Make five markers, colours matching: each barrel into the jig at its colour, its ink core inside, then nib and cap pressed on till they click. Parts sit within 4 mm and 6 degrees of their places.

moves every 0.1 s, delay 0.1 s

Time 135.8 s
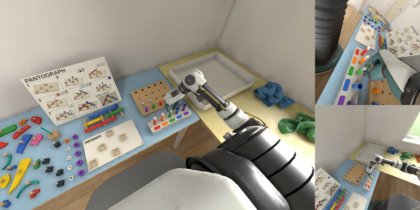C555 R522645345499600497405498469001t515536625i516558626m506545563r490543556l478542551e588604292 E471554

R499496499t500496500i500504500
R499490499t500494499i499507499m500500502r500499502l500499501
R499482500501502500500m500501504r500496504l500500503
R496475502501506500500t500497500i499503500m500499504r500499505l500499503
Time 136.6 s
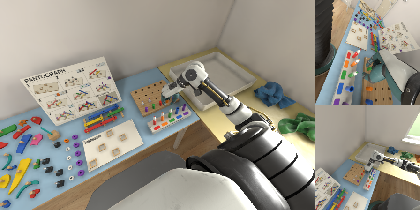C555 R516633349499600498401498485011t515528624i515565626m506544571r490541562l479539558e589600295 E471554

R460508522501516499500m500500502r500500502
R459514523501517499500
R460518522501517499500m500500502r500499501
R460520522501518499500r500499501
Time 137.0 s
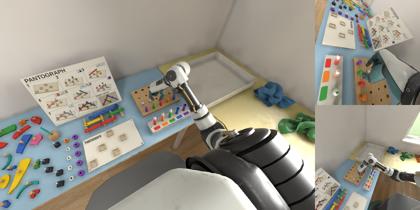C555 R499638359499600498400499509011t515528624i515565626m507544573r490541565l478539559e561618295 E471554

R461522521501518499500
R464522519502517499500
R469521516502514499500
R479517511502510499500
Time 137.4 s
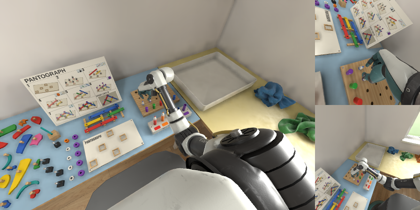C555 R483647368500600499406500534011t515528624i515565626m507544574r490540566l478539559e535623292 E471554

R489512506501506500500
R496507502501503500500
R499503500
R500501499
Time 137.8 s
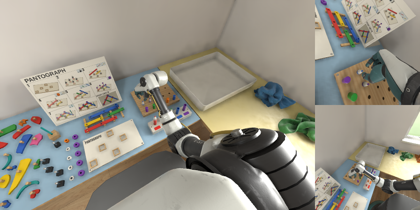C555 R479652371500600500409500542011t515528624i515565626m507544574r490540566l478539559e527622291 E471554

hold
hold
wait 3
R501498498
hold
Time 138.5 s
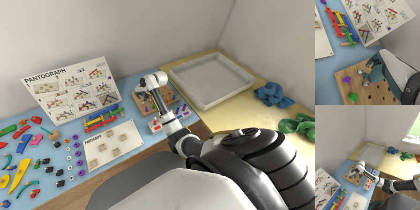C555 R479653371500600500409500542011t515528624i515565626m507544574r490540566l478539559e527623290 E471554

hold
hold
R500504499
R500510498
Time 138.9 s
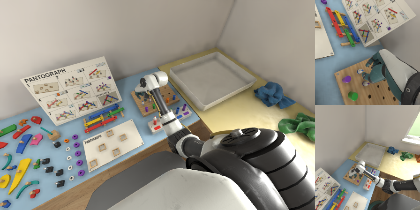C555 R479653371500600500409500542011t515528624i515565626m507544574r490540566l478539559e527623290 E471554

R500515498
R500517498t500505500i500495500
R500514499
R499509499t500505500i501494500
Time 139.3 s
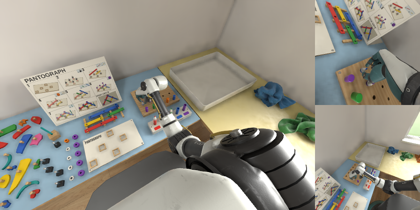C555 R479659370500600500409500542010t515529624i515564626m507544574r490540566l478539559e528623289 E471554

R499503499t500505500i501494500
R500500499t500505500i501494500
Rt500502499i500497499
R500498499t501506497i501493497m500500498r500500499l501500499
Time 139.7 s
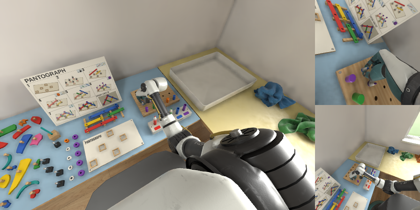C555 R479662371500600500409500542002t515534625i516558627m507544575r490540566l478539559e528624289 E471554

R500492499500498500500t501508497i501492497m500500497r500500497l501500497
R501483498500496500500t501511497i502489497m500500497
R509473496500491500500t501511497i502489496m500500497r500500497
R518467492500486500500t501512497i502488496m500500497r500500497l500500498
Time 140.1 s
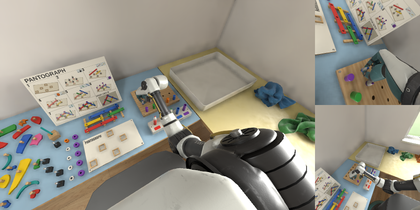C555 R480658370500600500407500537001t515535624i516557626m507544572r490540563l479539557e528623289 E471554

R529467489500484500500m500500497l501501498
R538472486500483500500m500500497r500500497l501501498
R543478484500481500500m500500497l500501498
R545482482499481500500m500500497r500501497l500500498
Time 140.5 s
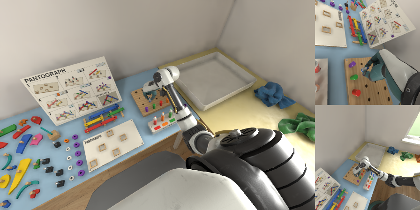C555 R494645365500600501401500514000t515535624i516557626m507544568r490540560l479540554e543622294 E471554

R545485482499482500500
R546488482499482500500m500500497l500501498
R547491482499482500500
R547492482499481500500m500501498r499501499
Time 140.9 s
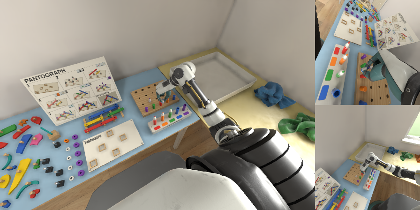C555 R513640358500600501401500487001t515535624i516558626m507544565r490541557l479541552e570613297 E471554

R543494484499483500500
R536496486499486500500
R524499490500491500500m500500499r500501499
R513502495500495500500
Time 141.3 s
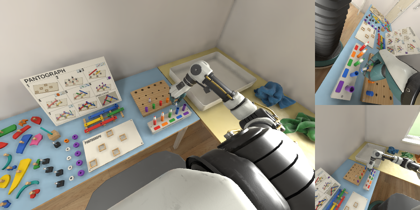C555 R530639352500600500407500464001t515535624i516558626m507545563r490542557l478541551e592596297 E471554

R506503497
R502502499
hold
hold
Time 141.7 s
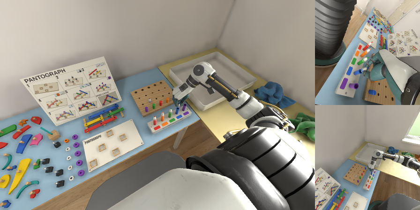C555 R533640351500600500408500461001t515535624i516558626m507545562r490542556l478541551e596592296 E471554

R499499499
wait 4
R498499500
hold
hold
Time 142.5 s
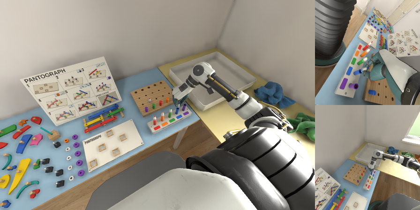C555 R532640351500600500408500461001t515535624i516558626m507545562r490542556l478541551e595593296 E471554

hold
R500500499499500500500
R501502500498500501500
R500504500498500502500
R500504500498500501500
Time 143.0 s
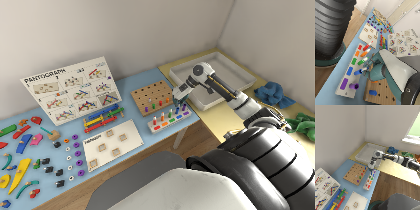C555 R533641351500600499408499462001t515535624i516558626m507545562r490542556l478541551e594594297 E471554

R500504499
R499504499
R499504499
R499504499
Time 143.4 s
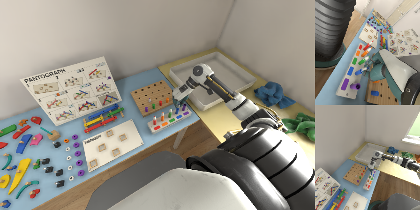C555 R533643351498600497408497462001t515535624i516558626m507545562r490542556l478541551e593596296 E471554

R499504499
R500504499
R501506499
R501508498
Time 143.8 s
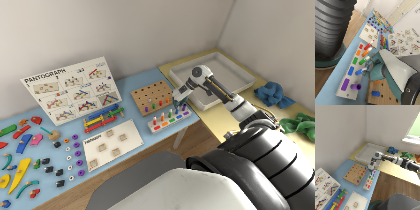C555 R533645351498600497408497462001t515535624i516558626m507545562r490542556l478541551e592597296 E471554

R501510498500500500500
R501512499
R502514499
R499499501500500500500
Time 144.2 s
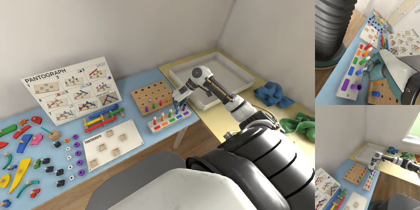C555 R533646352498600498408497461000t515536624i516558626m507545562r490542556l478541551e592597296 E471554

R500499501
R499502501499500500500
R499500499
hold
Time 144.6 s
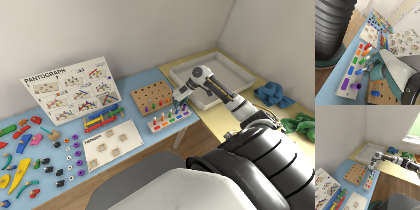C555 R533645351498600497408497461001t515535624i516557626m507545562r490542556l478541551e592597296 E471554

hold
hold
R500499499t501509497i501491497
R500497499t500503499i500497499
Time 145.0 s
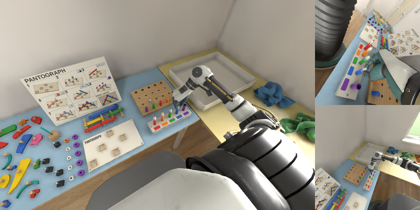C555 R533645351498600497408497461001t515535624i516557626m507545562r490542556l478541551e592597296 E471554

Rt500499500i500501500
R499496499t500497500i500503500
R499490499t500495500i499505500
R499484499500502500500t500493500i499507500m500499505r500500503l500500503
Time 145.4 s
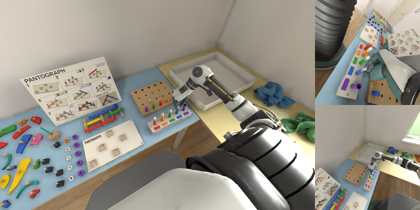C555 R533645351498600497408497461004t514533624i516559626m507545562r490542556l478541551e593596296 E471554

R499477500500506499500t500496500i499505500m500499504r500499504l500499503
R497473501500509499500t501499500i500502500m500499508r500500505l501498506
R490478504500510500500m499500505r500500504
R482486509500511500500r500500504l500500503
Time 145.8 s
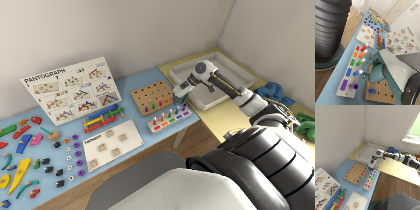C555 R533636351499600497405498468012t514528624i515566626m507544567r490542560l478540555e598587297 E471554

R471495516501514500500m500500502r500500502l500500502
R463503520501516499500m500500502r500500502l500500502
R461509521501517499500m500500502
R461512522501517499500m500500502r500499501
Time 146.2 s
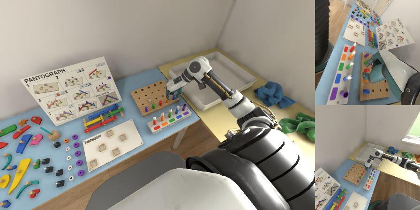C555 R522634358498600498401498488011t515529624i515565626m506543572r490542564l478540559e587599299 E471554

R463515521501517499500m500500502r500499501
R463517520501517499500
R464518520501517499500r500499501
R465519519501517499500
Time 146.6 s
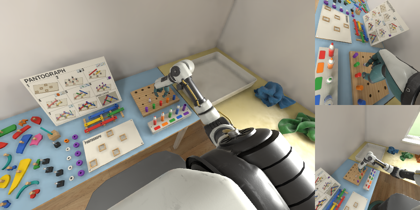C555 R506640367499600498401499514011t515529624i515565626m506543574r490541565l478540559e561615299 E471554

R468520517502516499500
R474519514502514499500
R484516509501509499500
R492512503501505499500
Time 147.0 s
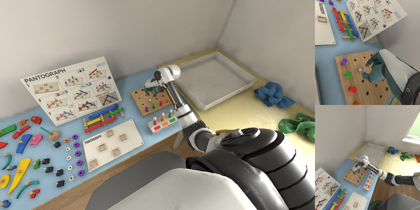C555 R492649375499600499407500537011t515529624i515565626m506543574r490540566l478540559e541620297 E471554

R497507500
R500503499501501500500
R500500499
hold
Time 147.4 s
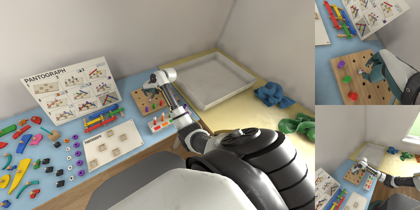C555 R490653377500600500409500541011t515529624i515565626m506543574r490540566l478540559e538621296 E471554

hold
R499504499
R499510499
R500515499
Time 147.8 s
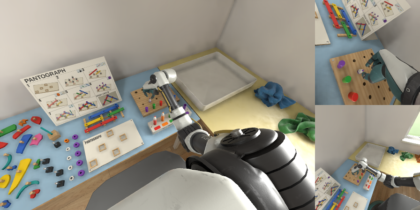C555 R490655377500600500409500541011t515529624i515565626m506543574r490540566l478540559e538621296 E471554

R500517499t500505500i501493500
R500515499
R500509498t500505500i501493500
R500503499t500505500i501493500
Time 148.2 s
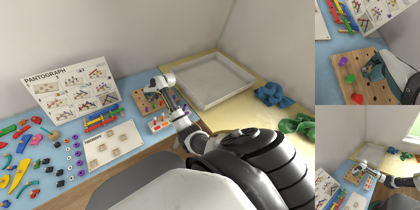C555 R490662377500600500409500541004t515533624i516559626m506543574r490540566l478540559e537622294 E471554

Rt500501500i500497499
R500499499t500504498i500494497m500500499r500500499
R500498499t501508497i501492496m500500497r500500497l500500498
R500491499500498500500
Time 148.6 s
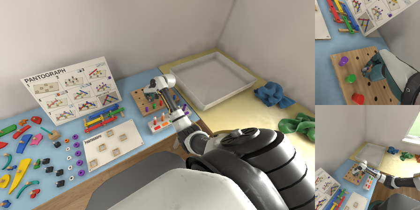C555 R490662377500600500409500541002t515533624i516557625m506543574r490540566l478540559e537622294 E471554

R501482498500495500500t501510497i502491497m500500497r500500497l501500497
R509472495500489500500t501511497i502490497m500500497r500500497
R520466492500485500500t501512497i502489497m500500497r500500497l501501498
R530468489500483500500i501488496m500500497r500500497l500500498
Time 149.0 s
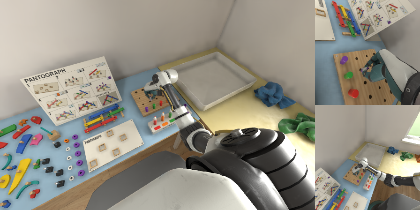C555 R493654376500600500405500530001t515534624i517557626m506544570r490540562l479540556e540620296 E471554

R537474485500481500500
R542479484499480500500m500500497r500501497l500500498
R544482483499480500500
R544486483499481500500m500500497l500501498
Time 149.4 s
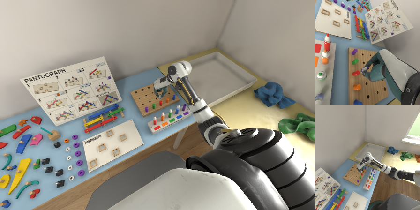C555 R509644370500600500400500503001t515534624i516557626m506544566r490540558l479540554e559615300 E471554

R544488483499481500500
R545490483500481500500m500501498r500501499l500501498
R545492483500481500500
R542494484499482500500
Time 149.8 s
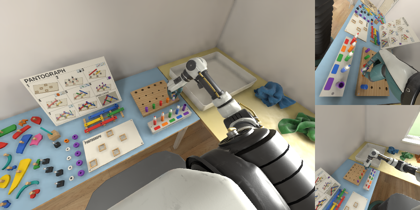C555 R528640363500600501403501475001t515534624i516557626m507544564r490541557l478541551e581603301 E471554

R539496485499484500500m500500499r499501499
R528499489499489500500
R516502493500493500500
R507502497
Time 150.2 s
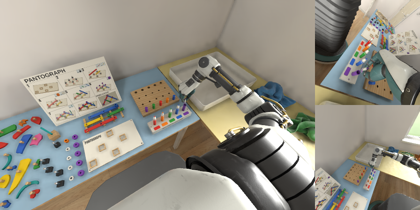C555 R543639358500600500411500455001t515534624i516557626m507545563r490542556l478541551e595590300 E471554

R502502499
hold
hold
hold
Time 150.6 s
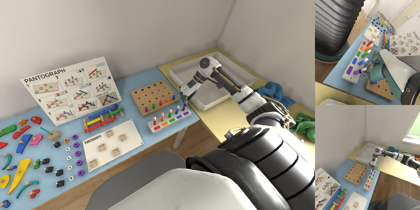C555 R544640357500600500411500454001t515534624i516557626m507545563r490542556l478541551e596589299 E471554

R499500499499500500500
R499502499498500499500
R499504500498500499500
R499504500498500499500
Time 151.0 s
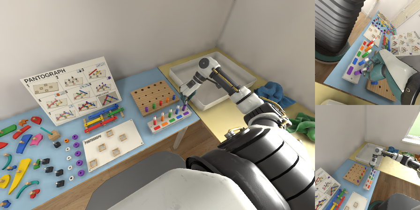C555 R544641357501600498411500454001t515534624i516557626m507545563r490542556l478541551e594591300 E471554

R499504500
R500504499
R500504499
R499504499
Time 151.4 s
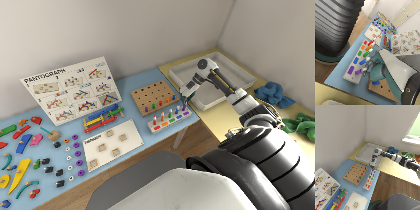C555 R544644357501600497411500454001t515534624i516557626m507545563r490542556l478541551e592594300 E471554

R499504499
R500504498
R501506498
R501508498
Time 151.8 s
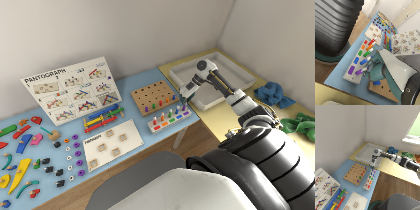C555 R544645358501600497411500454001t515534624i516556626m507545563r490542556l478541551e591595300 E471554

R501510498
R501512498
R501514498
R499499501500500500500
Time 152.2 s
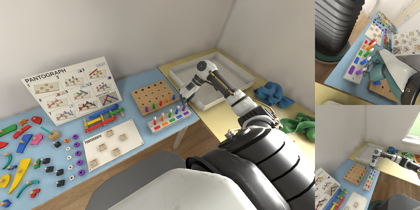C555 R544646358501600498411500454001t515534624i516556625m507545563r490542556l478541551e591595300 E471554

R500499501499500500500
hold
hold
hold
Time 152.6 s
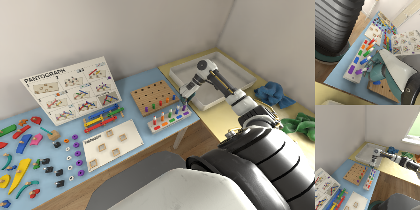C555 R544645358501600497411499454002t515534624i516556625m507545563r490542556l478541551e591595299 E471554

hold
hold
R500498499t501509497i502491497
R500496499t500503499i500496499
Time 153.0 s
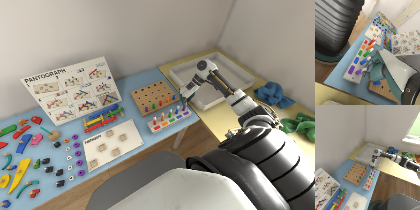C555 R544645358501600497411499454002t515534624i516556625m507545563r490542556l478541551e591595300 E471554

Rt500499500i500501500
R499496499
R499490499500501499500t500498500i500503500
R498483499500503499500t500496500i499506500m500500501
